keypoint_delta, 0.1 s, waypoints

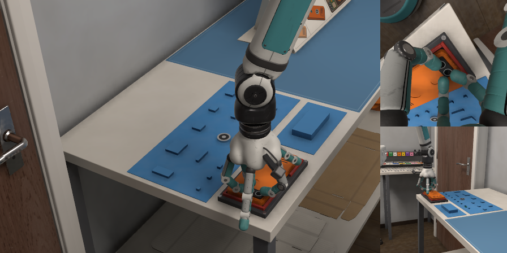R 80 839 979, 0 100 0, -83 0 56, 21, tips 0 -18 132, 111 -36 131, 11 15 133, -11 15 133, -112 -37 130. Base. Camera 874, -4 57 82, 100 6 0

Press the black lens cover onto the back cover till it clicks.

R500500500493500505507500495t500504500i503499497m497496500r503496500l500500500 B500500500
